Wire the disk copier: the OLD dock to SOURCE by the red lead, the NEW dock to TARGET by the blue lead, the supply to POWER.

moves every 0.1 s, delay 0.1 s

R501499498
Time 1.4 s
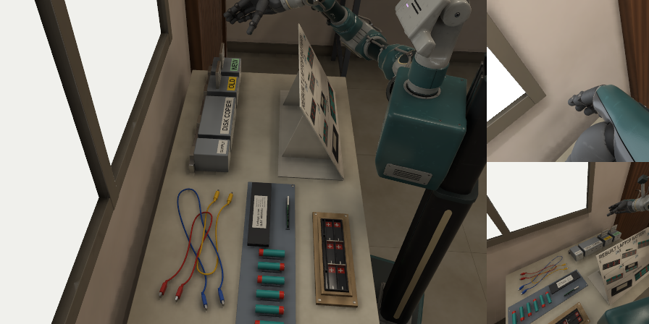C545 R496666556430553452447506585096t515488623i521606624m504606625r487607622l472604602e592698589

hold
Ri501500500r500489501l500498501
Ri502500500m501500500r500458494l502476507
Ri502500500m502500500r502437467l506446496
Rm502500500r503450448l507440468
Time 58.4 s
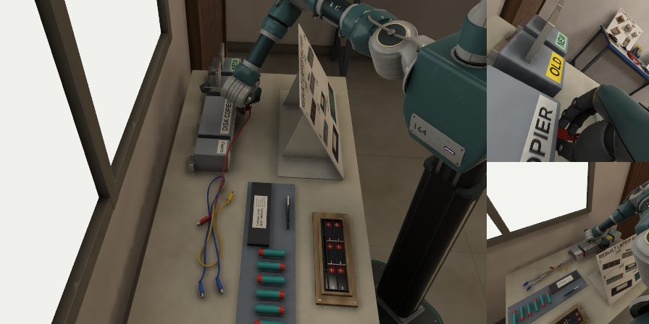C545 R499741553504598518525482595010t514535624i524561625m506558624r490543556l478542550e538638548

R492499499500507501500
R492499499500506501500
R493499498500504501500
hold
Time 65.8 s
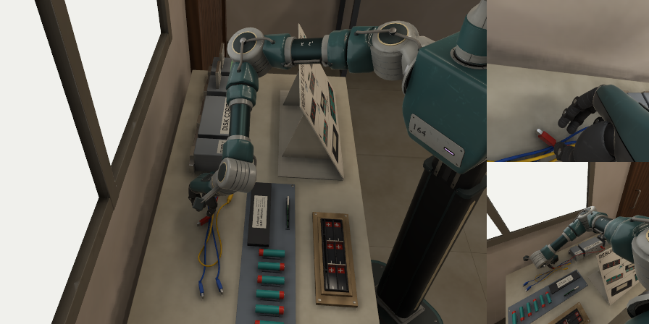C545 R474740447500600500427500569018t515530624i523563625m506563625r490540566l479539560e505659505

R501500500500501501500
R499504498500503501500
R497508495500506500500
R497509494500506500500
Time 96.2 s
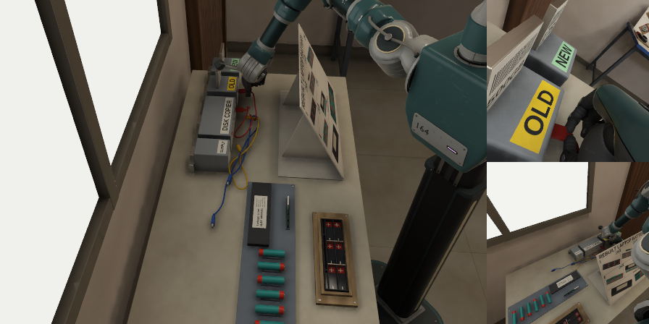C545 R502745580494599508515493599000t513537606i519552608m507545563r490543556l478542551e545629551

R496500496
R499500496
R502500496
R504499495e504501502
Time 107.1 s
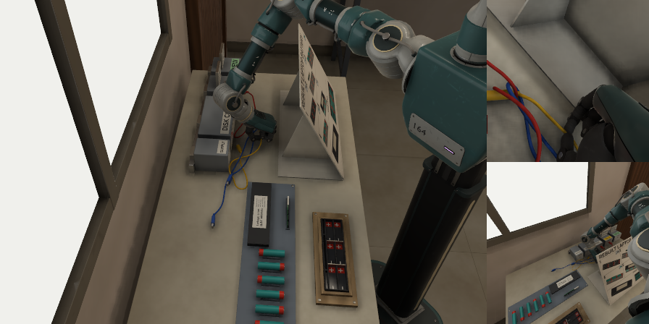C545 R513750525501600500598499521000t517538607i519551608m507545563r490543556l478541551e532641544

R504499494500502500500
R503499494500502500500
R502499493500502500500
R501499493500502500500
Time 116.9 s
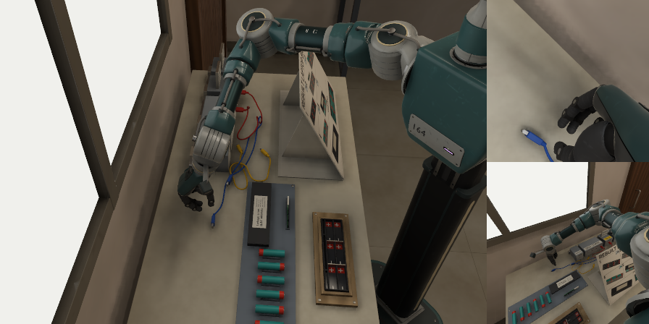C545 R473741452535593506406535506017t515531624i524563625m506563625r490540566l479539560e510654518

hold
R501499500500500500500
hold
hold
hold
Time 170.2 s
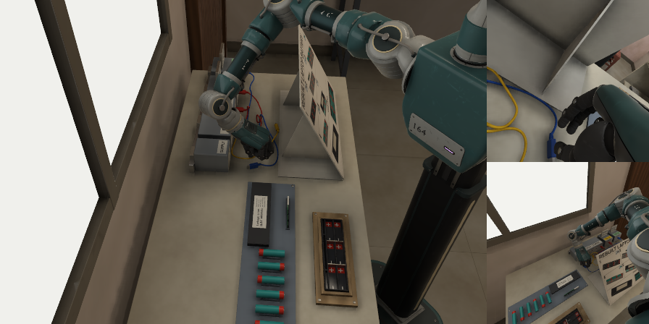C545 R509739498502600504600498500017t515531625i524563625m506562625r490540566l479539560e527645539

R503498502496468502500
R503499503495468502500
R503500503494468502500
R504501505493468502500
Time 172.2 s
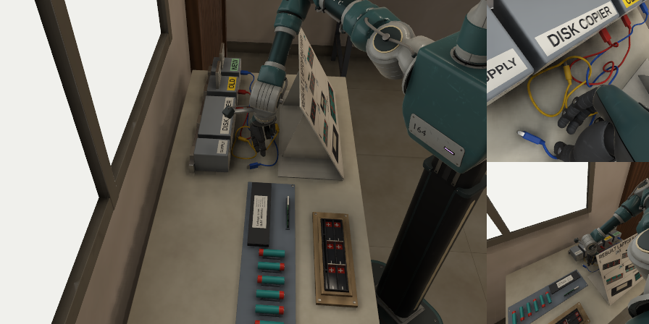C545 R512741505515594469481534592017t515531625i524563625m506562625r490540566l479539560e541632549

hold
R499500498500499500500
R496501498500497500500
R495501498500496500500
R495501498500497500500
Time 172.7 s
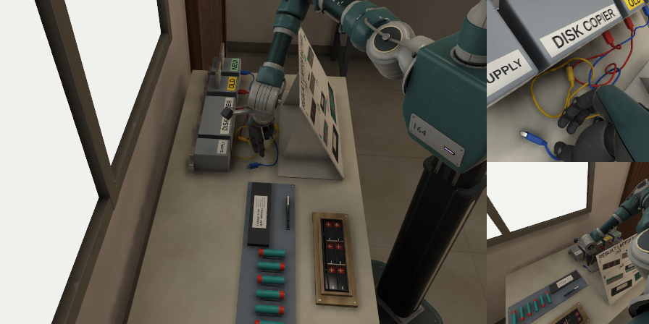C545 R510742505516594469478534591017t515531625i524563625m506562625r490540566l479539560e540633549

R495501498500497500500
R495502498500497500500
R495502498500496501500
R496502498500496501500
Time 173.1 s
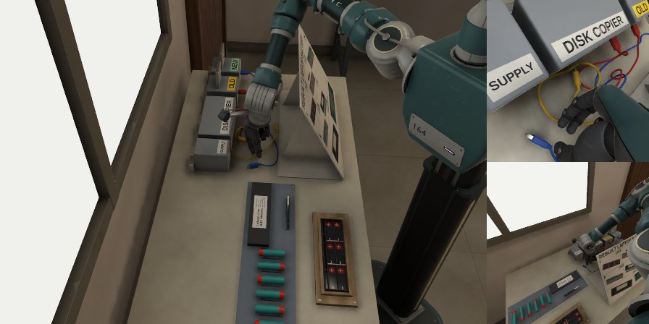C545 R508743504518594470474534590017t515531625i524563625m506562625r490540566l479539560e539634548

R496502498500497500500
R496502498500498500500
R497502499500498500500
R498502499500498500500
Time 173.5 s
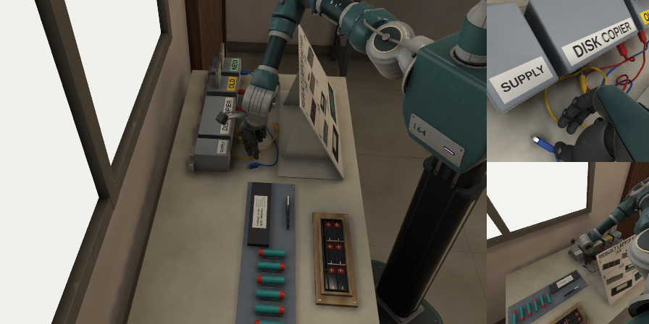C545 R506744504519594470470534589017t515531625i524563625m506562625r490540566l479539560e538635547

R499502499
R500502499
R500502499
R501503500
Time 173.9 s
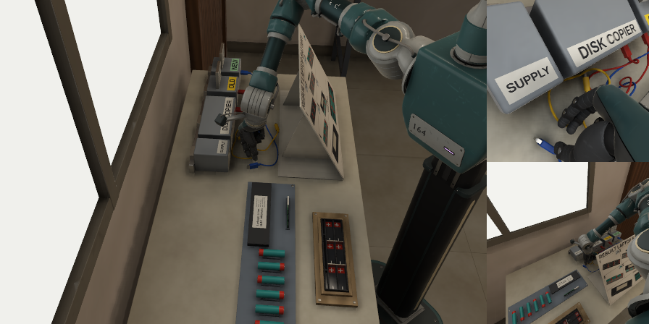C545 R506745504519594471470534589017t515531625i524563625m506562625r490540566l479539560e537636547

R501503500
R501503500
R501503499
R501503499
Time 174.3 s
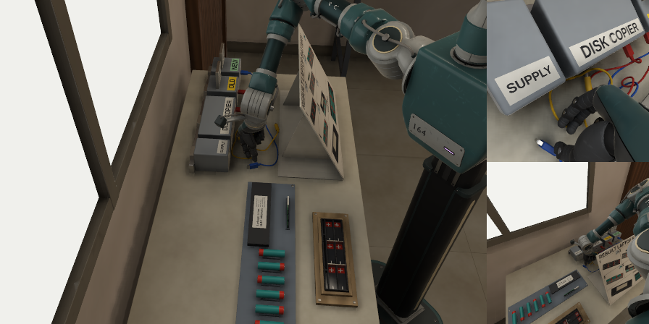C545 R505746504519594471470534589017t515531625i524563625m506562625r490540566l479539560e536637547

R501503499
R501503500
R501499500
hold
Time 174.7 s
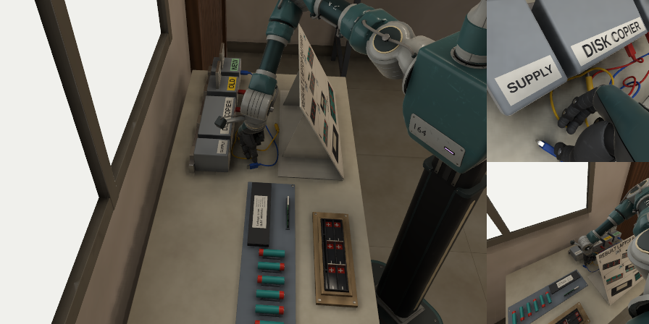C545 R506747504519594470470534589017t515530625i524563625m506562625r490540566l479539560e536637546

Rt501501500
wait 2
R501500499
hold
R502501499
R502502498
R502501496500499500500
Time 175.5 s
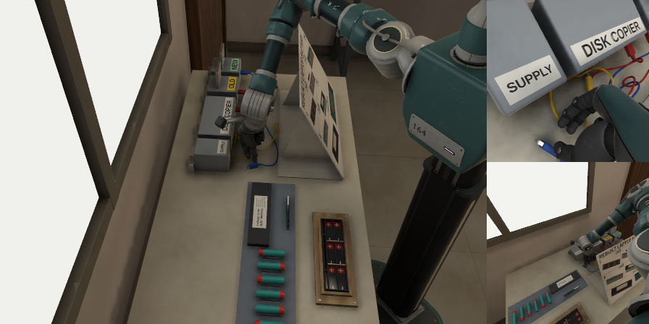C545 R506747504519594470470534589016t515531624i524563625m506562625r490540566l479539560e536637546

R503501494t500499500
R504502492
R504502491
R504503492
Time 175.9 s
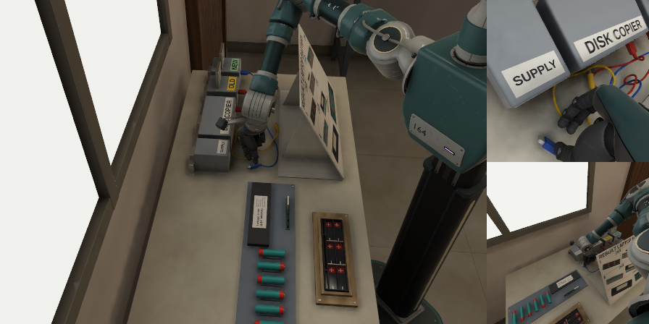C545 R506747501519593470469535588018t515530625i524563625m506562625r490540566l479539560e535638546

R503503493t500501500
R503502493
R503502494t500502499
R503501496
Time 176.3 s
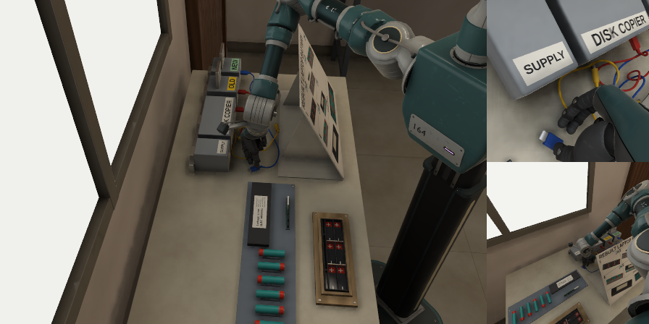C545 R507748499519594471469534589017t515530624i524562625m506562625r490540566l479539560e534639545

hold
hold
hold
R502500497
R503500494
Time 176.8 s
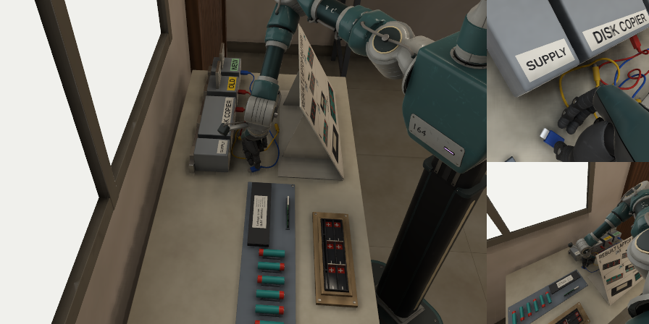C545 R508748498519594471469534589016t515531624i524562625m506562625r490540566l479539560e533640545

R504500492504500501500t499500500
R504501492509500503500t500500501
R503501493513500504500i500501501
R502502494514500505500
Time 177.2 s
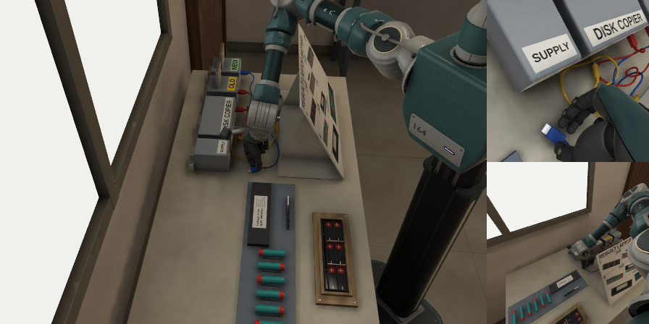C545 R509748496517596478468526591017t515531624i524562625m506562625r490540566l479539560e529644542

R501502496510500504500
hold
hold
R501501500i501502500
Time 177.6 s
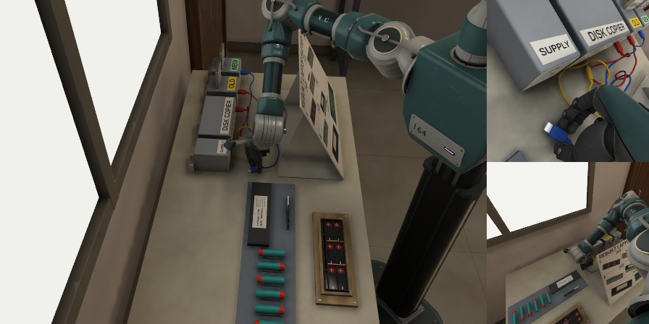C545 R509748495512599489468514594017t515531625i523562626m506562625r490540566l479539560e527648539

hold
Rt500501499
hold
Ri500503500
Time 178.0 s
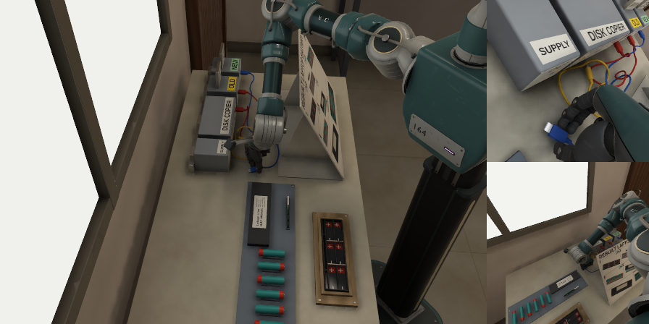C545 R509748495512599489468514594017t515531625i524562625m506562625r490540566l479539560e527648539

hold
hold
R501501499503501501500i501502501
R502502498507502502500t500502500i500502501m500499500
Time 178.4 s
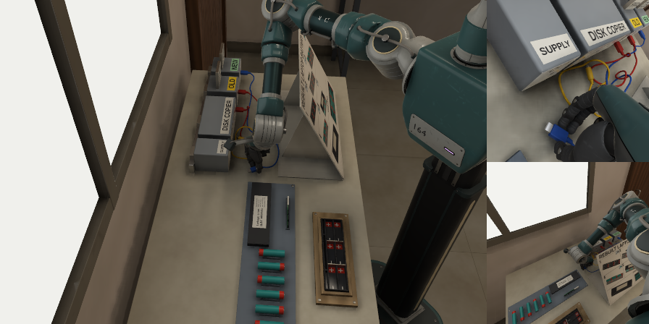C545 R509749495512599489468514594016t515531624i523563625m506562625r490540566l479539560e526648538

R502503497509503502500t501507499i500499500m500497499r500500499l500501498
R503504497509503502500t501512497i499496499m499494498r500500497l501500497
R503504498507502502500t501508498i500497499m500495498l501500497
Ri499496499m500495498r500500497l501500497
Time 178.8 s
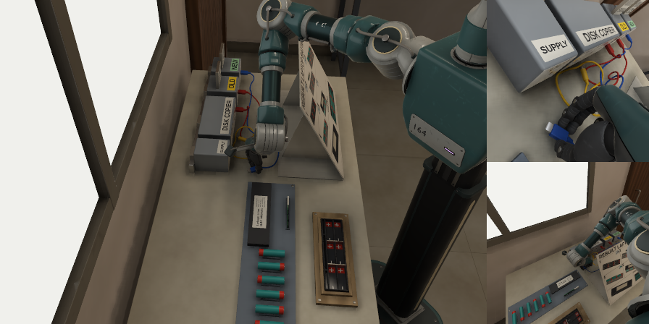C545 R509749495509600500471503596013t515534624i523562625m506562625r490540564l479539558e523652535

Rt501512496i499493498m500493498r500500497
Rt501517494i498490498m499492497l500500498
R502501499r500500497l500500498
R502499499t502518493m500492496l500501498
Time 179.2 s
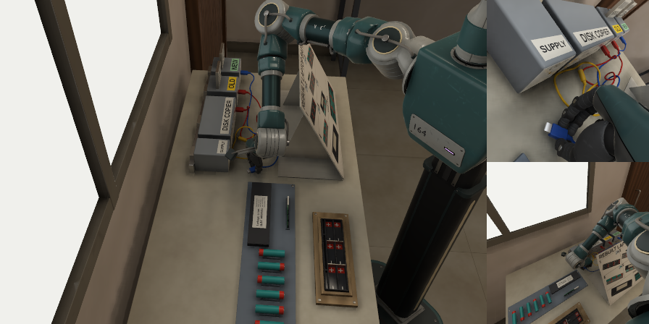C545 R509749495507600503471500596010t515535623i523561625m506559624r490540560l479539554e522654534

R502494500t502518493i499490497m500491496r500501497l500501498
R502488500t502518493
R502483500l500501499
R502482499r499501499l500501499
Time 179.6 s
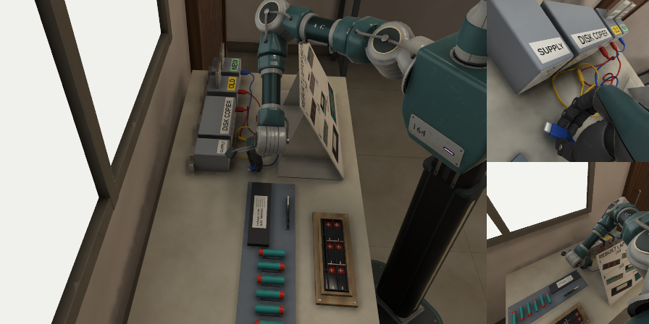C545 R509746495508600502471500596009t515536623i524562625m506559624r491541557l479540552e523652535

R501487500
hold
Rt502519493r500501499l500501499
hold
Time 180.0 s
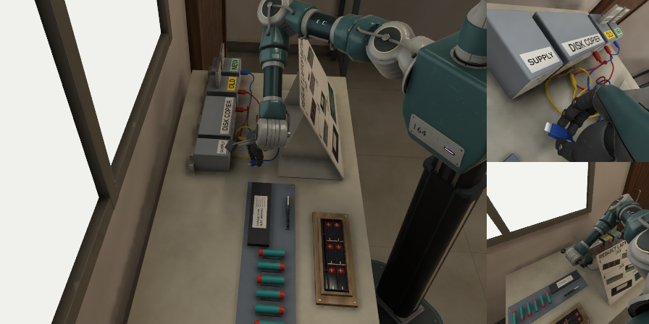C545 R509742495508600502471500596009t515536623i524562625m506559625r490542557l478541551e524650536

hold
R500496506500502500500
R499492514501504501500
R497486526503508502500
R495482536504511503500
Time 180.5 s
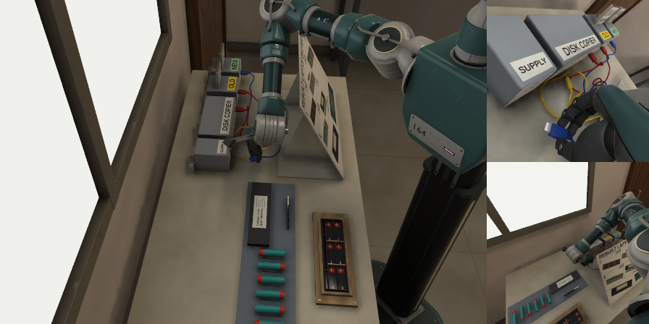C545 R508739500507600504477498597009t515536623i524562625m506559625r490542556l478542551e527647539

R493482547505514503500
R493486554505516502500
R493490558506517502500
R494494558505517503500
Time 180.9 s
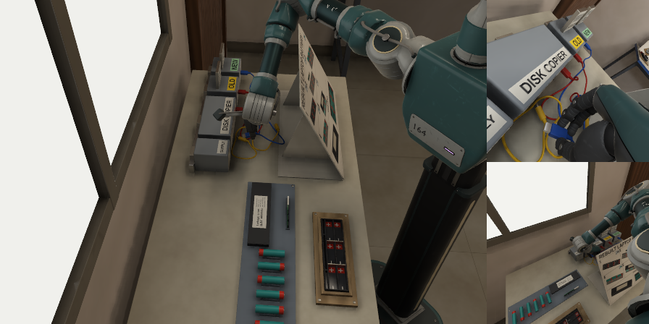C545 R504733522505599509499491600009t515536623i524562625m506559625r490542556l478542551e535637546

R495502552505515504500
R497509543504513504500
R499514527503508504500
R500515513502504504500
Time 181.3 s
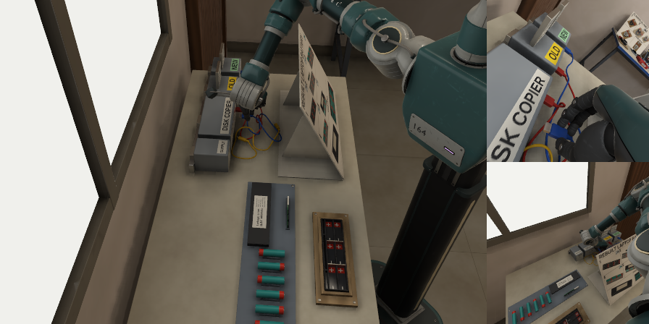C545 R502736540502599513517487598009t515536623i524562625m506559625r490542556l478542551e538634548

R501511503501501503500
hold
hold
hold
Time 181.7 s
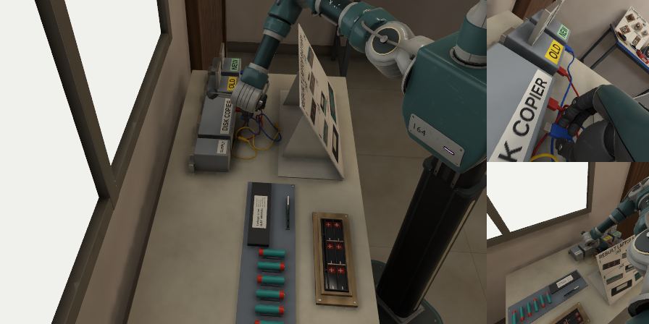C545 R502739541500599514519486597009t515536623i524562625m506559625r490542556l478542551e537635547

R498502500500500499500
R495505501500499498500
R494504501
R496502500
R498500500
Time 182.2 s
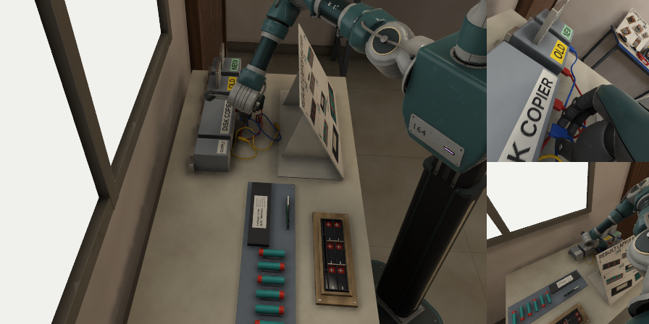C545 R500741542502599514518486597009t515536623i524562625m506559625r490542556l478542551e536636546

R498500500
R498499500
R498499499
R497499499500503500500
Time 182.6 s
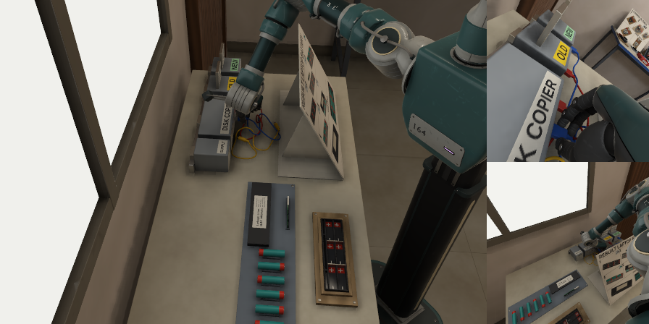C545 R499741542501599514518486597009t515536623i524562625m506559625r490542556l478542551e535637546

R496500498500506500500
R494499498500507501500
R493499499500507501500
R492500499500507501500
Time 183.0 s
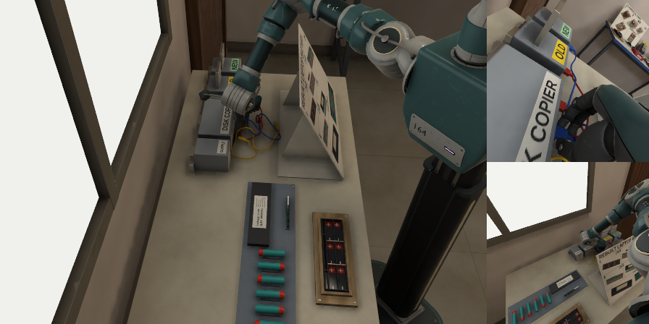C545 R498741541503599514525486596009t514536623i524562625m506559625r490542556l478542551e534638545

R491500499500506501500
R491500500500504501500
hold
hold
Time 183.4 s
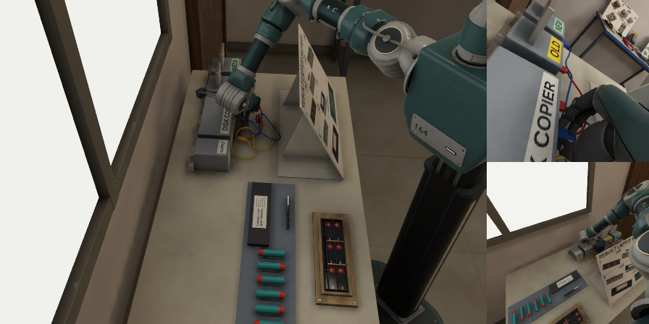C545 R498741541505599513533486593009t513537623i524562625m505560625r490542556l478542551e533640545

hold
R497499500500492502500
R502499500500486502500
R506498500500487501500
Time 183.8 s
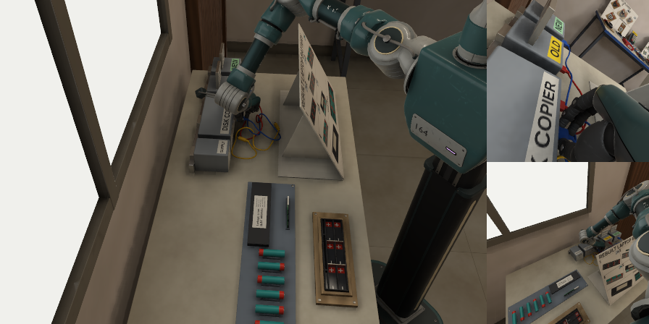C545 R498741541503599513527486595009t513537623i524562625m505560625r490542556l478542551e534638545

R508497499500493500500
R510496499500497500500
R510496499
hold
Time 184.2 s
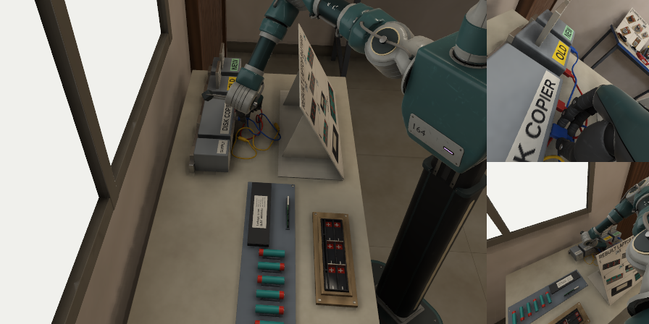C545 R500740541502599514518486597009t515536623i524562625m506559625r490542556l478542551e536635547

hold
hold
hold
hold
R499500498503500498500
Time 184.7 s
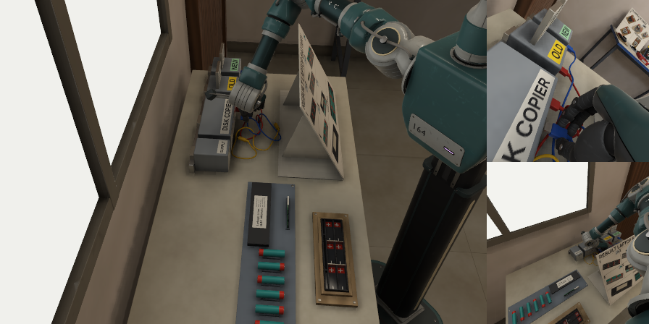C545 R502740541502599514518486597009t515536623i524562625m506559625r490542556l478542551e537635547

R496501497505501497500
R495502498504501497500
R496501499
R498500500
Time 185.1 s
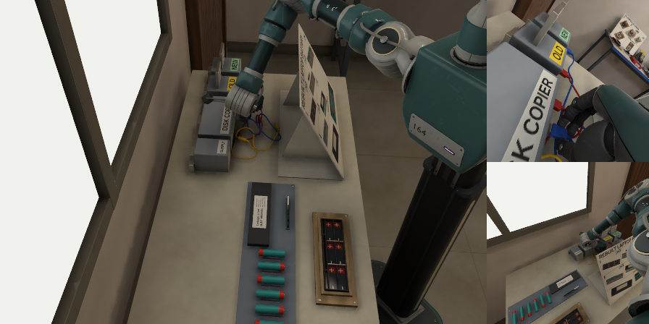C545 R500740541505598518518481596009t515536623i524562625m506559625r490542556l478542551e534638545

R498500500
R498499500
R498499499
R498499499500501500500
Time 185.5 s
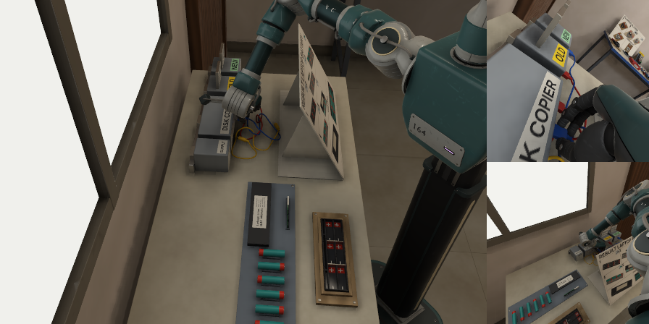C545 R499740541505598518518481596009t515536623i524562626m506559625r490542556l478542551e534639545

R497500499500502501500
R496499499500503501500
R495499499500503500500
R494499500500503500500
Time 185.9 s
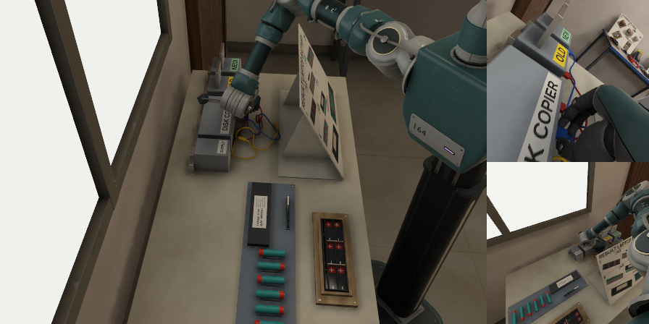C545 R498740541506598518521481596009t515536623i524562625m506559625r490542556l478542551e533640545

R494499500500502501500
R494499499
hold
R496500499500500501500
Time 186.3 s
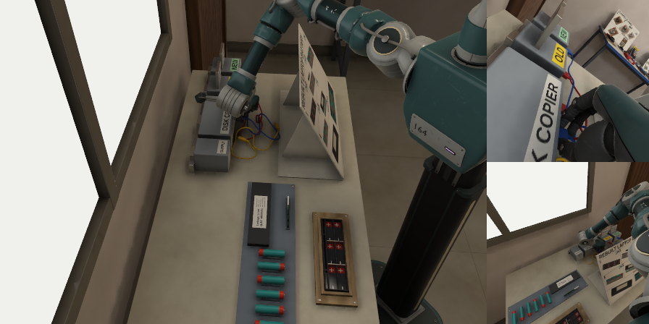C545 R497740541507598518524481595009t513537623i524562625m506559625r490542556l478542551e533640544

hold
hold
hold
hold
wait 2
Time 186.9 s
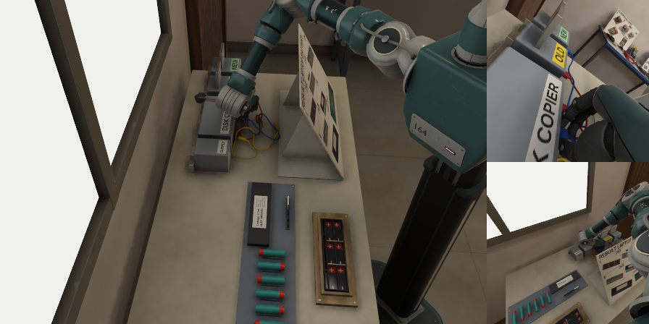C545 R497740541507598518524481595009t513537623i524562625m506560625r490542556l478542551e532640544

hold
hold
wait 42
R492499498500505501500
R488499498500510501500
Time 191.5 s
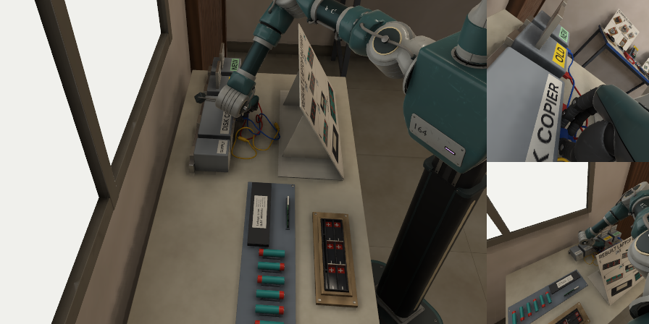C545 R497740541507598518524481595009t513537623i524562625m506560625r490542556l478542551e532641544

R485499498500509501500
R484499498500505501500
R487499498500502502500
R489499498
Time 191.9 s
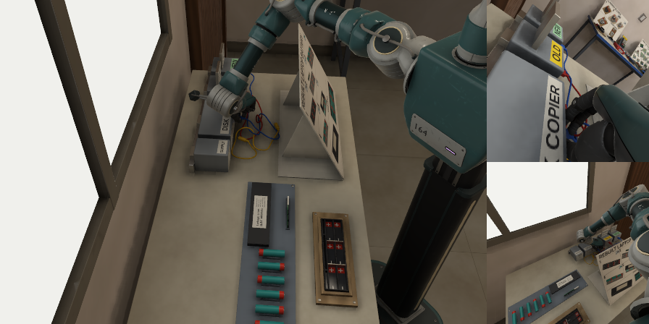C545 R495740541510598517535480592009t510538623i524562625m505561625r490542556l478542551e530643542

R494499498500498502500
R499499498500495501500
R503499499500490501500
R506499499500487501500
